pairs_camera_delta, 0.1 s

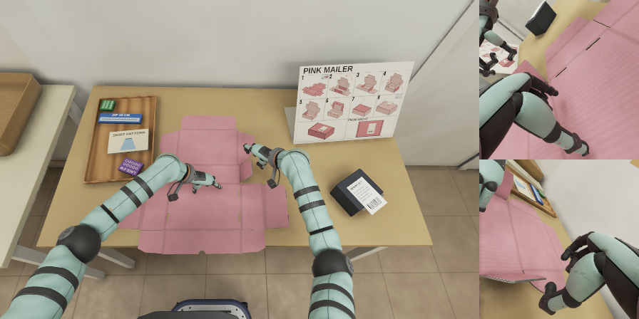R 44 -3 930, -24 28 93, -67 -74 5, 25, tips 13 13 91, 14 66 91, 5 36 62. L -112 105 937, 1 49 87, -98 16 -8, 55, tips 13 7 104, 13 -85 105, 5 -36 62. Base. Camera 897, 4 -49 -87

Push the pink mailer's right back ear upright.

R: position x=+11 y=+2 z=+1 rotation rx=+0.1 ry=-0.6 rz=+0.4 grip=+1 thumb thumb_x=+0 thumb_y=+0 thumb_z=+0 index index_x=+0 index_y=-1 index_z=+0 middle middle_x=+0 middle_y=+0 middle_z=+0 | L: position x=+10 y=+1 z=-1 rotation rx=+0.1 ry=-0.6 rz=+0.4 grip=+1 thumb thumb_x=-1 thumb_y=+0 thumb_z=+0 index index_x=+0 index_y=+0 index_z=+0 middle middle_x=+0 middle_y=+0 middle_z=+0 | base forward=+0 left=-1 turn_left=+0.1
